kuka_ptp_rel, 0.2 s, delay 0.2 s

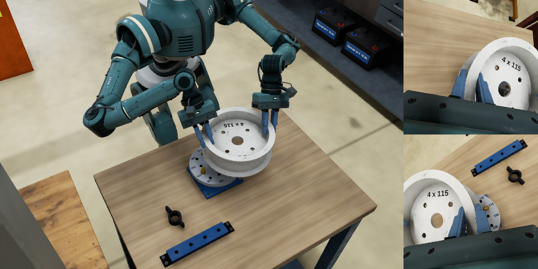R joints 58 57 -42 126 -124 100 79, 471 -266 219, 55 -6 -83, -40 -90 -20, 19. L joints 73 6 -58 83 -126 84 44, 562 -78 214, 41 -38 -83, -39 -89 22, 19. Torso joints 370. Base. Camera 1050 -805 1137, -50 44 -75, 66 75 0

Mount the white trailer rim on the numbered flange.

R: PTP_REL {A1 -5.27, A2 5.32, A3 0.57, A4 2.94, A5 -1.03, A6 -4.62, A7 2.91}
R: GRIP(0.3)
L: PTP_REL {A1 -1.57, A2 -1.46, A3 -1.75, A4 -0.76, A5 -0.96, A6 -2.04, A7 -0.64}
L: GRIP(0.2)
